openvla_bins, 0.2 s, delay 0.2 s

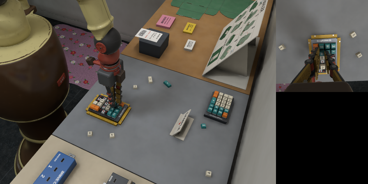R -91 33 943, 0 67 74, -44 66 -60, 14. Base. Camera 779, 0 -67 -74

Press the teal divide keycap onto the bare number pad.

128 130 130 128 128 128 19 128 128 128
